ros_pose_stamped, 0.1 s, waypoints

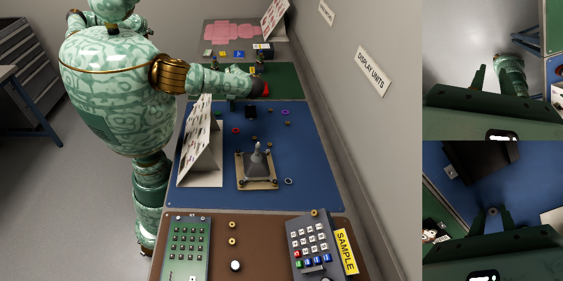R 470 -221 14, 0 0 -100, -95 -31 0, 32. L 400 301 191, 0 0 -100, -7 -100 0, 30. Base. Camera -462 -746 848, 56 42 -71, 55 -83 -5
right_pose: {position: {x: 0.4695, y: -0.2207, z: 0.0144}, orientation: {x: 0.810, y: -0.587, z: -0.001, w: 0.000}}
right_gripper: {position: 0.0321}
left_pose: {position: {x: 0.3998, y: 0.3008, z: 0.1911}, orientation: {x: -0.999, y: 0.034, z: 0.000, w: 0.001}}
left_gripper: {position: 0.0302}
base: {forward: 0.0000, left: 0.0000, turn_left: 0.000}

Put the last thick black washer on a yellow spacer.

right_pose: {position: {x: 0.4693, y: -0.2206, z: 0.0120}, orientation: {x: 0.809, y: -0.588, z: -0.003, w: 0.001}}
left_pose: {position: {x: 0.3994, y: 0.3010, z: 0.1909}, orientation: {x: -0.999, y: 0.033, z: -0.002, w: 0.000}}
